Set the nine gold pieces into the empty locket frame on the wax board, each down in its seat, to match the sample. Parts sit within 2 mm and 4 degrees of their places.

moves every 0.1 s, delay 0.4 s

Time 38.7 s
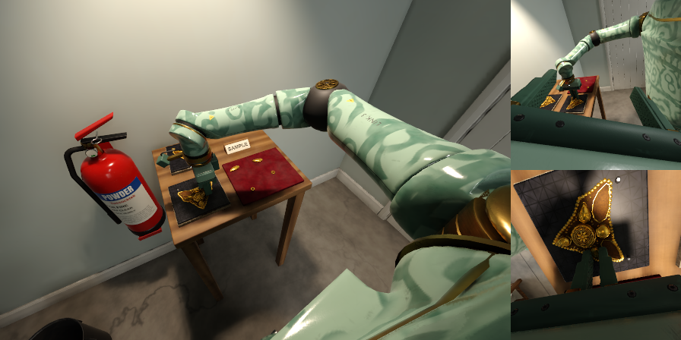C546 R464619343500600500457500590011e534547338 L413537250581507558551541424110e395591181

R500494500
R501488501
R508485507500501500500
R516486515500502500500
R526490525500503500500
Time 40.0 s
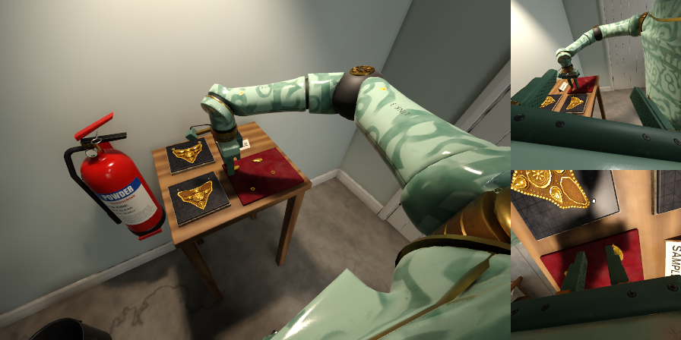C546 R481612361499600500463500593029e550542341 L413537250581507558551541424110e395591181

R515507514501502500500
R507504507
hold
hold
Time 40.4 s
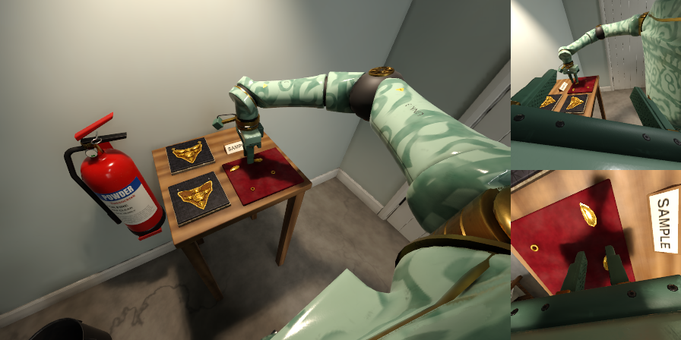C546 R496614375500600500468500595029e557542340 L413537250581507558551541424110e395591181

hold
R500504499
R500508499
R500510499
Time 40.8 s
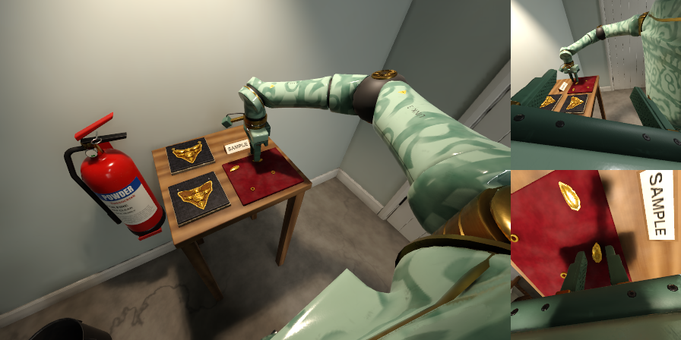C546 R500616379500600500470500595029e559543340 L413537250581507558551541424110e395591181

R500510499
R500508499
R501506500
hold
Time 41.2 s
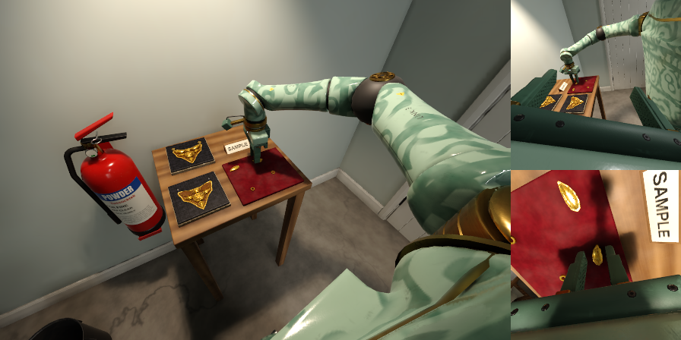C546 R500618379500600500470500595029e559544340 L413537250581507558551541424110e395591181

hold
hold
R500499499500500500482
hold
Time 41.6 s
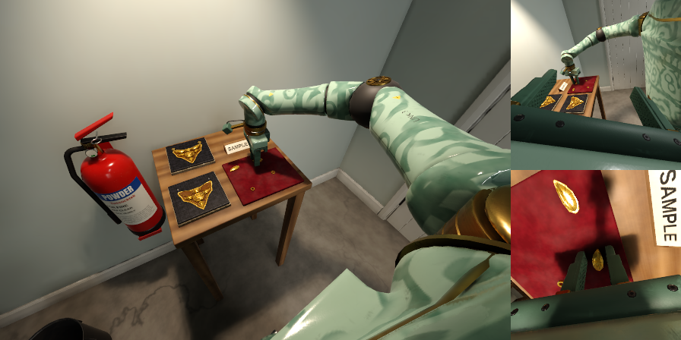C546 R500622378500600500470500595029e558546340 L413537250581507558551541424110e395591181

hold
hold
R500496500
R500490500500500500495
R496485497500501500500
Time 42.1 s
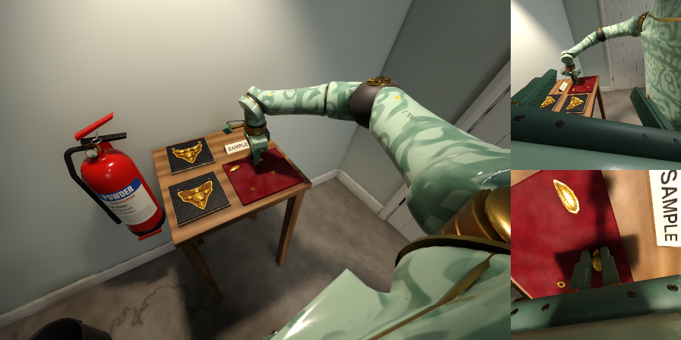C546 R500621378500600500470500595015e558546340 L413537250581507558551541424110e395591181

R488483491
R476484482500502500500
R465487475500504500500
R457490470499504500500
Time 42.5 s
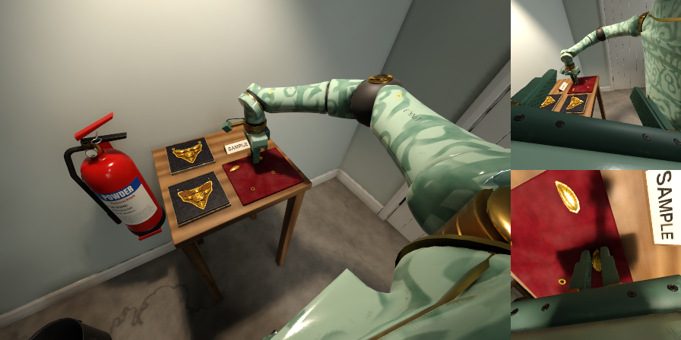C546 R499619378500600500470500595015e558545340 L413537250581507558551541424110e395591181

R454493468499504500500
R455496468500504500500
R455498468500504500500
R455500469500504500500
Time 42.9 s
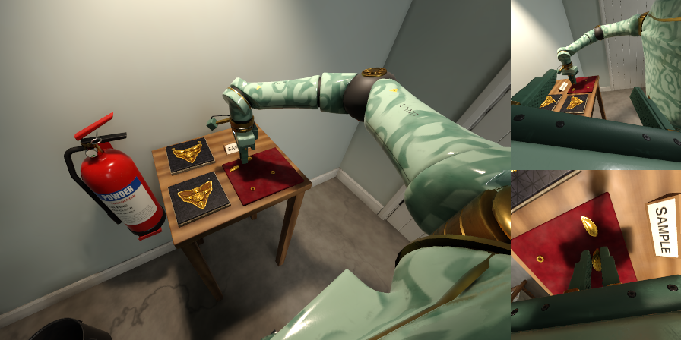C546 R488613370500600500474500597015e554543341 L413537250581507558551541424110e395591181

R455502469500504500500
R456504470500504501500
R459506471500504501500
R467507477
